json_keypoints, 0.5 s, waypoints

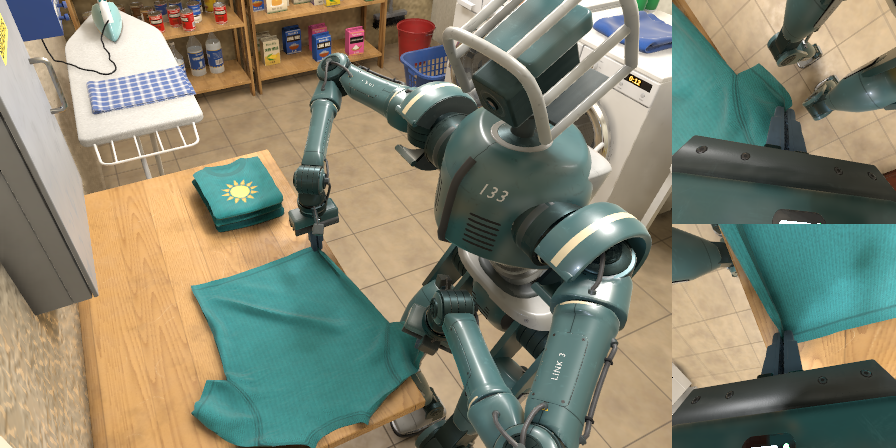R 283 -312 19, -5 0 -100, 100 -2 -5, 3. L 206 57 30, -3 -32 -95, -67 71 -21, 2. Base. Camera 622 536 928, -31 -67 -68, -91 42 0
{"right": {"points": [288.5, -312.4, 139.2, 271.5, -312.2, 19.9, 294.6, -312.8, 18.8]}, "left": {"points": [209.2, 94.3, 144.2, 198.1, 64.5, 28.0, 213.2, 48.6, 32.8]}, "base": [0.0, 0.0, 0.000]}

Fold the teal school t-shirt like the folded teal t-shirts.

{"right": {"points": [311.0, -312.0, 147.4, 282.8, -311.4, 30.3, 303.8, -311.8, 27.2]}, "left": {"points": [234.1, 102.2, 167.3, 222.0, 63.9, 53.7, 239.4, 50.9, 58.4]}}
